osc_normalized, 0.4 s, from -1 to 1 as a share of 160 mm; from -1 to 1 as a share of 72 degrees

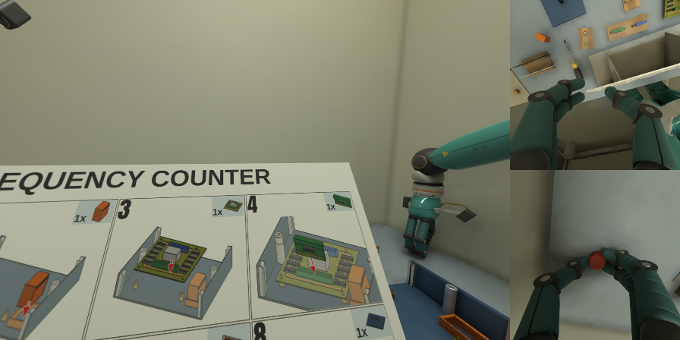R 481 -586 17, 0 0 -100, -17 98 0, 17, tips 0 -16 145, 12 17 146, -12 17 147. L 421 213 318, 0 1 -100, -51 -86 -1, 29, tips 0 23 145, 12 -22 147, -12 -23 146. Base. Camera 196 -27 276, 95 -29 -11, -29 -96 0

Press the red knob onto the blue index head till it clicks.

[0.000, 0.000, 0.063, 0.000, 0.000, 0.000, 0.98, 0.000, 0.012, -0.004, 0.000, -0.010, -0.002, 0.000, -0.014, -0.004, 0.000, 0.000, 0.000, 0.000, 0.000, 0.000, 0.55, 0.000, 0.000, 0.000, 0.000, 0.000, 0.000, 0.000, 0.000, 0.000, 0.000, 0.000, 0.000]
